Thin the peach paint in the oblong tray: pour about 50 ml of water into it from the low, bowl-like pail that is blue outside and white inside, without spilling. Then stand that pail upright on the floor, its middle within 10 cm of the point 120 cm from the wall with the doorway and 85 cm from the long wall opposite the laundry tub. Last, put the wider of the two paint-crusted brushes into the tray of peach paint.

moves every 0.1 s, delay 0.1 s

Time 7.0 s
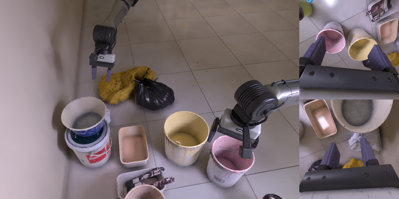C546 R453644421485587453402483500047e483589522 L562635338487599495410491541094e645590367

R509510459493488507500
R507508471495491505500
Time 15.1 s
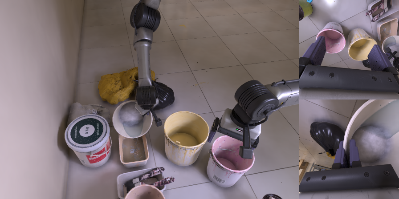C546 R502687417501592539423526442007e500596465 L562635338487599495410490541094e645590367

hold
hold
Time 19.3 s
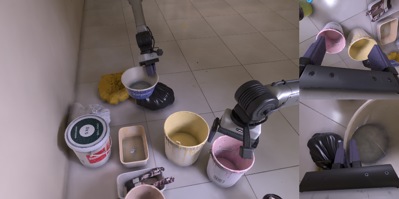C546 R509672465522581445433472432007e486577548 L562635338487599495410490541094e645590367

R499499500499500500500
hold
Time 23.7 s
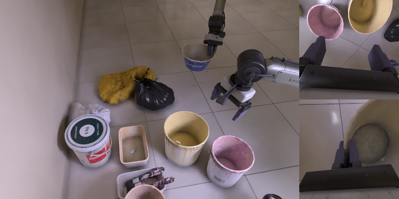C546 R595672511488580441406471480007e620577592 L570635375487599503446490584094e656590355

R516530508500513500500e541519485
R521539510500516500500e553524477
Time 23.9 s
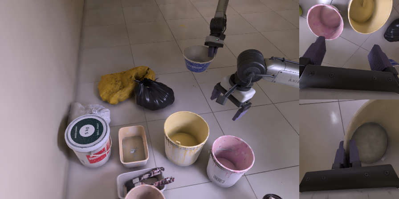C546 R597678513484580443405472488007e625580591 L570635375487599503446490584094e656590355

R524544513500519500500e555524471
R525546514500520501500e546523467
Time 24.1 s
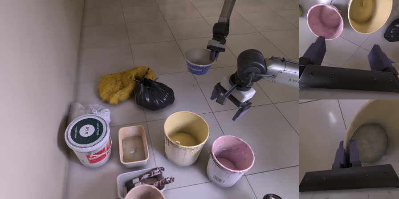C546 R601686515477580445404472499007e635584587 L570635375487599503446490584094e656590355

R523546514500519501500e531521466
R518546512500516500500e512521466
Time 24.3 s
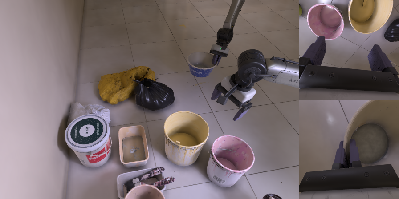C546 R607696517469580448405472513007e644589580 L571635375487599503446490584094e656590355

R513545509501513500500e495522466
R507541505501508500500e483521466
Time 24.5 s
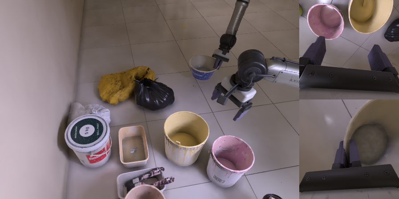C546 R610703519465580451406472521007e647593573 L571635375487599503446490584094e656590355

R503536503501504501500
R501527501
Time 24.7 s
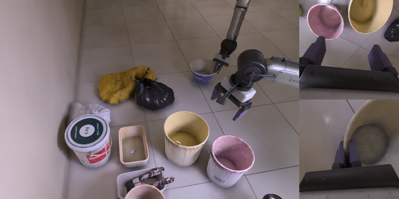C546 R612713520462580454408472528007e643598566 L570635375487599503446490584094e656590355

R500520501
R500512501
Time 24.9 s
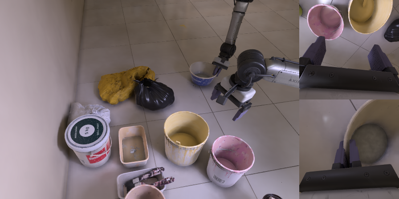C546 R612719520461580454408472528007e639601559 L570635375487599503446490584094e656590355

R500506502
R500502502
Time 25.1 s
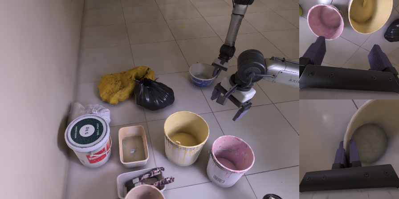C546 R612721520461580454408472528007e636603555 L570635375487599503446490584094e656590355

hold
hold
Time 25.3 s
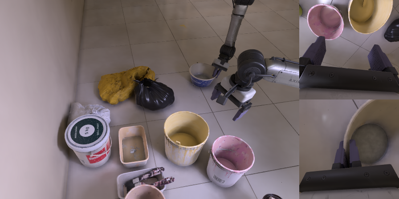C546 R612721521461580454408471528007e636603554 L570635375487599503446490584094e656590355

R500501501500500499535
hold
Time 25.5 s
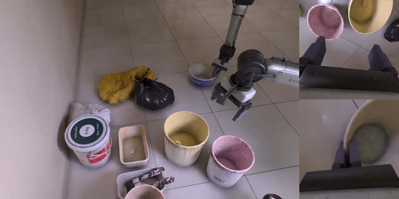C546 R612721521461580454408471528007e636603554 L570635375487599503446490584094e656590355

hold
hold
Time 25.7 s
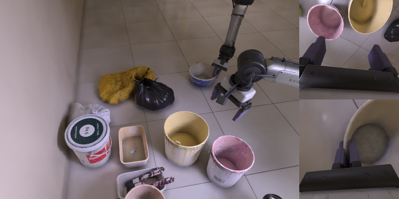C546 R612721521462580455408472528007e636603554 L570635375487599503446490584094e656590355

hold
hold
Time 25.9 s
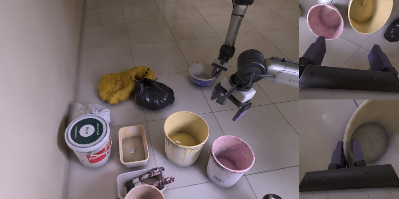C546 R612721521462581455408472528022e636604554 L570635375487599503446490584094e656590355

hold
hold
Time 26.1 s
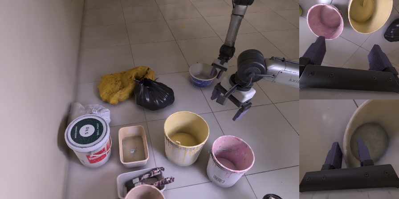C546 R612721521462580455408472528036e636604554 L570635375487599503446490584094e656590355

R500499500
R501497501
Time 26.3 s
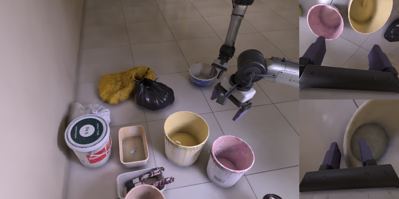C546 R612721521462580454408472528042e636604554 L570635375487599503446490584094e656590355

R502493503
R505485506
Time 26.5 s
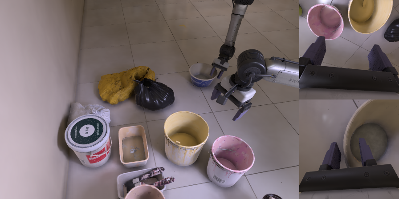C546 R612721521462580454408472528042e636603555 L570635375487599503446490584094e656590355

R507476508
R508466508
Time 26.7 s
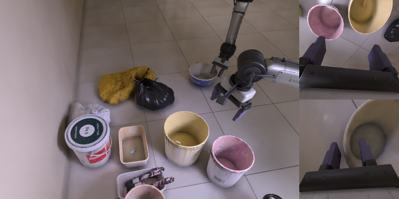C546 R613717522462581455408472528042e638601559 L570635375487599503446490584094e656590355

R506458507
R503451504
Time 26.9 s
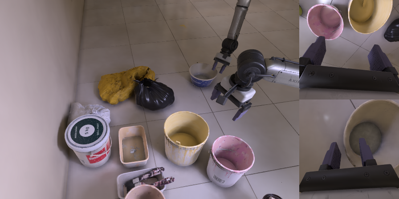C546 R614710524462581455408472528042e644597567 L570635375487599503446490584094e656590355

R500446500
R499443497
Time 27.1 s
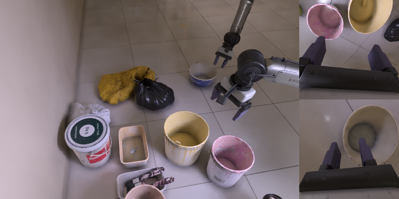C546 R615702524462581455408472528042e654591574 L570635375487599503446490584094e656590355

R499442497
R498441498e543472506
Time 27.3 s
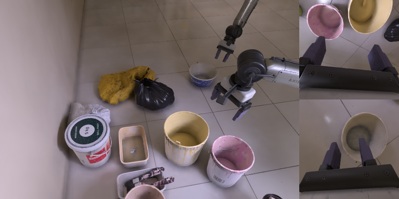C546 R615687524462581455408472527042e665585577 L570635375487599503446490584094e656590355

R498443499e535473507
R497448499e528476506
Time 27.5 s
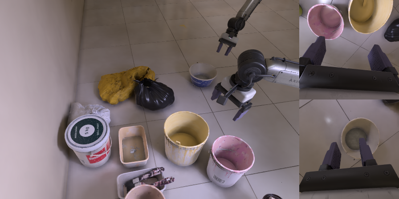C546 R614675524462581455408472527042e675580578 L570635375487599503446490584094e656590355

R498455498e523479504
R499467497e515485502
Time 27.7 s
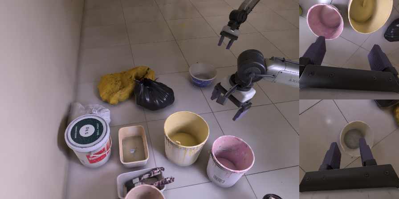C546 R614665524462581455408472527042e681574580 L570635375487599503446490584094e656590355

R500480497e509491501
R500491498e504496501
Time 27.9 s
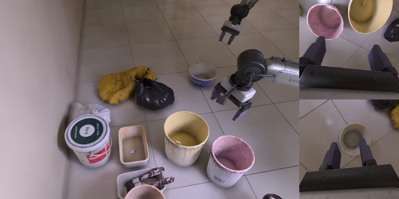C546 R614659524462581455408472527042e684571580 L570635375487599503446490584094e656590355

hold
hold
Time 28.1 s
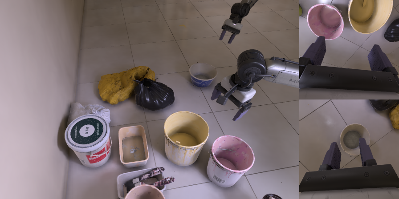C546 R614657523462581455408472528042e685570580 L570635375487599503446490584094e656590355

R500500500
hold
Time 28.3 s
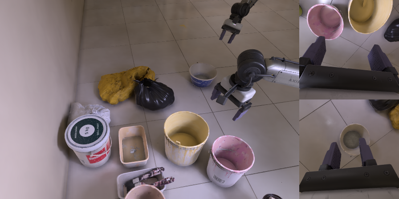C546 R614657523462580455408472528042e685570580 L570635375487599503446490584094e656590355

B506501500
B517502501
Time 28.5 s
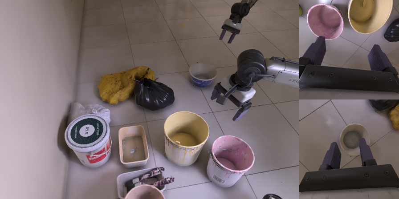C546 R614657523462580454408472528042e685570580 L570635375487599503446490584094e656590355

B530504502
B541507503
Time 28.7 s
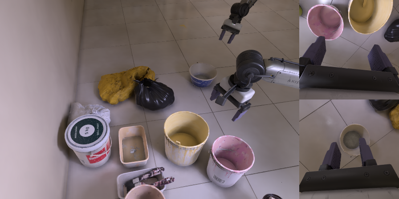C546 R613657523462581454408472528042e682570580 L570636375487599503446491584094e653590355

B551509504
B558509504
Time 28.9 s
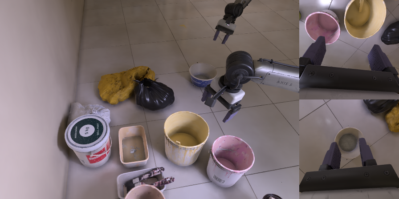C546 R601657521462580454408472527042e674570579 L559635373487599503446490583094e646590353

B564509504
B567510505
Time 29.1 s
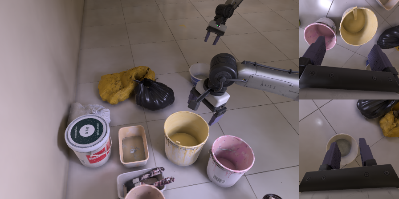C546 R591657519462580454408472527042e661570577 L549635370486599503445490583094e635590351

B568511505
B567510505
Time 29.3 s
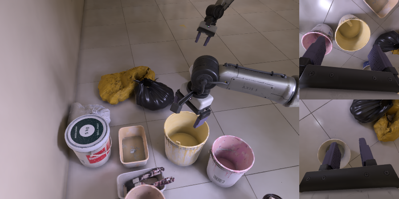C546 R574657516463580454408472526042e647570575 L533635367487599503445490583094e622590349

B563508504
B556507504
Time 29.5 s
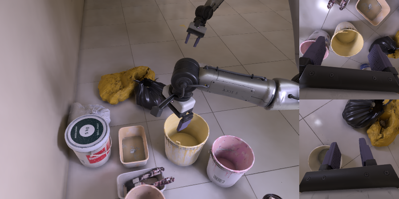C546 R562657514463580454407472526042e632570573 L522635365486599502444490582094e609590347

B548507503
B537505503
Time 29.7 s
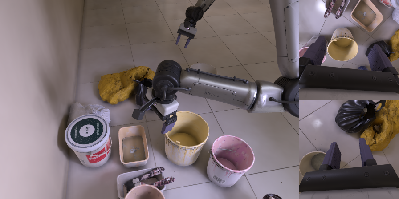C546 R546657511463580453407472525042e620570571 L507635362486599502444490582094e597590345

B526503502
B513502501
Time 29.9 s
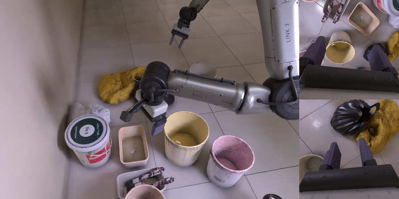C546 R539657510463580453407472525042e611570570 L501635360486599502443490582094e589590344

hold
hold
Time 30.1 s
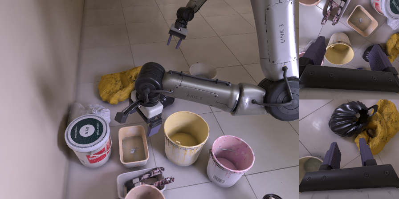C546 R536657509463580453407472524042e607570570 L498635360486599502443490582094e586590343

hold
hold
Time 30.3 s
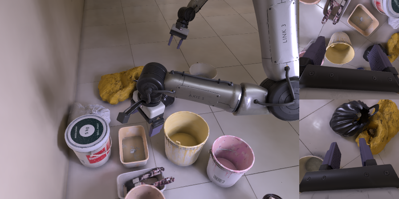C546 R539657510464580453407472524042e607570570 L501635360487599502443491582094e586590343

hold
hold
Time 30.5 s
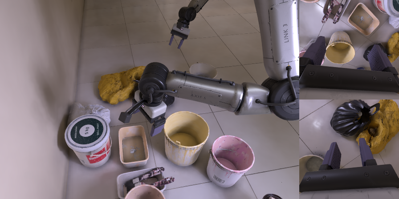C546 R539657510464580453407472524042e608570570 L501635360487599502443490582094e587590343

hold
hold
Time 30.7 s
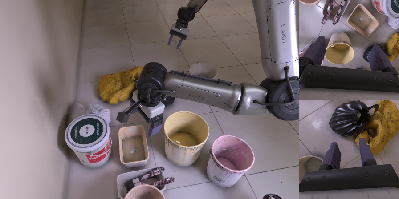C546 R538657509463580453407472525042e607570570 L499635360486599502443490582094e586590343

hold
hold
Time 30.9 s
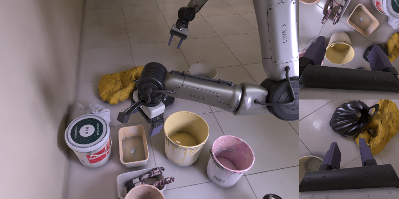C546 R538657510463580453407472525042e607570570 L500635360487599502443490582094e586590343

L501504498499501501488
L504510496499502502476
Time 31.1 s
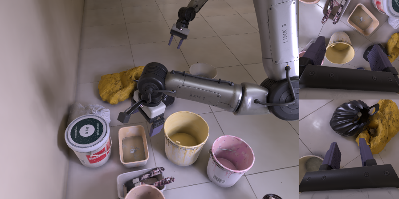C546 R538657510463580453407472525042e607570570 L500635360486599502443490582094e586590343

L510519494497504504500
L515528492496506506464
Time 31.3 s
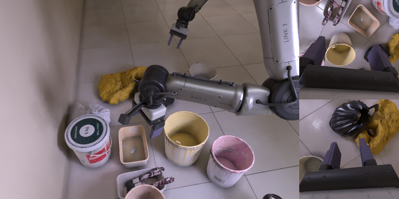C546 R538657510463580453407472525042e607570570 L501638359485599502445490583089e588589343

L519537490495508508500e526493505
L521542487494509509472e527493507
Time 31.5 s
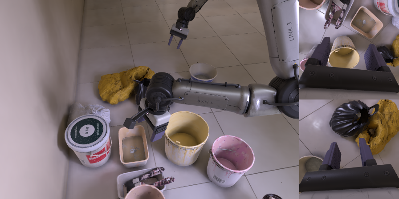C546 R538657509463580453407472525042e607570570 L503642358481598500448491585076e592588343

L522544487494510510500e525493508
L522544486493510510500e521494507
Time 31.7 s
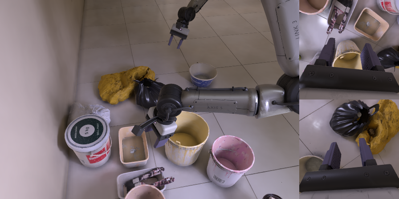C546 R538657510463580453407472524042e607570570 L509653354474596497456491589053e597587344

L522545486493510510500e517496508
L522545487494510510500e512499509
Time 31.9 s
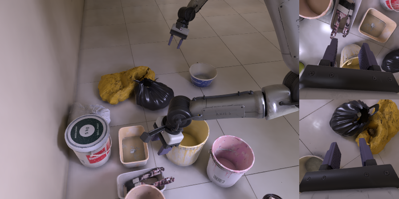C546 R538657510463580453407472524042e607570570 L512660352468595495462492592048e602585345

L522545487494510510500e506499504
L522544487493509510500e501501502
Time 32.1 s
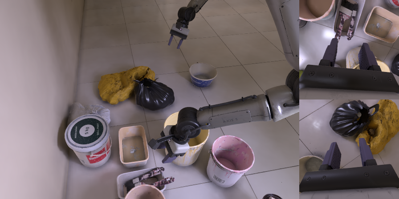C546 R538657510463580453407472525042e607570569 L517672349460591493471494595048e604585347

L519538488494508509500e498504505
L516532490495507507500e498507510
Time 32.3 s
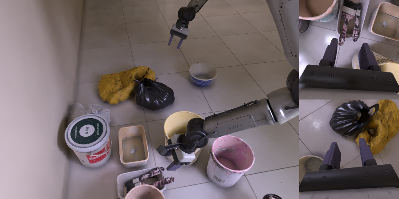C546 R538657510463580453407472525042e607570570 L521679347455589492476496597048e604585347

L511523494497505505500
L507515497498503503500
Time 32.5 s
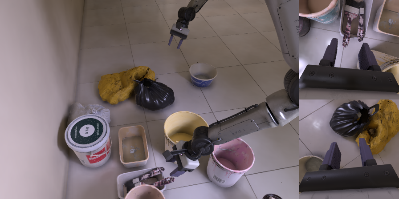C546 R538657509463580453407472525042e607570569 L524686344449586491481499598048e604586349

L503507498499502502500
hold
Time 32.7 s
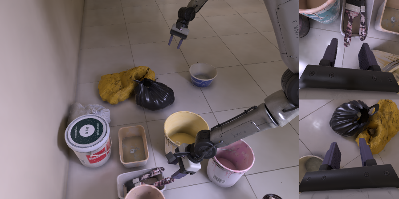C546 R538657510463580453407472524042e607570569 L526689344447584492484500599048e603588351

hold
hold
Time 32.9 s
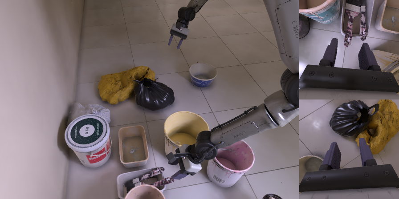C546 R538657510463580453407472525042e607570569 L526690344446584492484500599048e603588351

L499504500500500500496
L499511501500501500495
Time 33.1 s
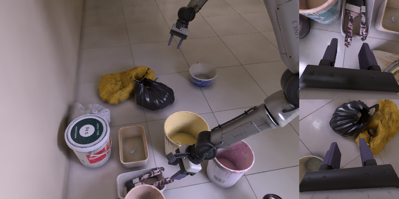C546 R538657509463580453407472525042e607570569 L526690343446584492484500599048e603588351

L498521501
L498529501500502500500
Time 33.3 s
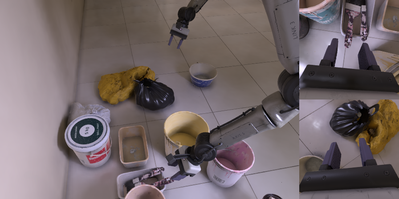C546 R538657510463580453407472524042e607570569 L526693344446584492485500599043e601589351

L497534501500502500500
L497534501500503500500
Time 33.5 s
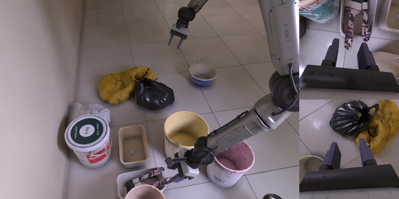C546 R538657510463580453407472525042e607570569 L526699344446584493487500599043e597592353

L496530501
L495525500500501499500
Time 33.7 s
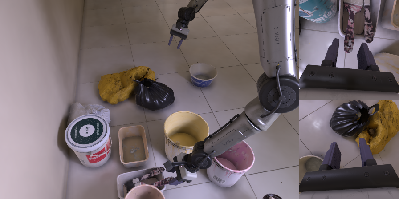C546 R538657510463580453407472525042e607570569 L525706344445584494489500599043e590595355

L495520500
L496516499
